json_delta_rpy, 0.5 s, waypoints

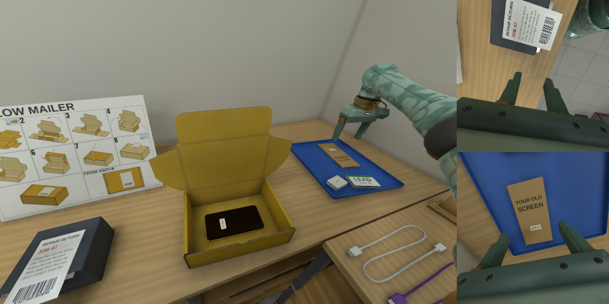R 528 -642 96, 1 1 -100, 22 97 1, 87. L 384 329 170, 0 -1 -100, -100 0 0, 40. Base. Head -20 37. Camera 204 -30 410, 75 -27 -60, -34 -94 0

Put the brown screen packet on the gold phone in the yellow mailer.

{"right": {"position": {"x": -1.9, "y": 2.2, "z": -79.9}, "grip": 0.86}, "left": {"position": {"x": 0.0, "y": 0.1, "z": 0.0}}, "head": {"pan": 0.2, "tilt": 0.0}}
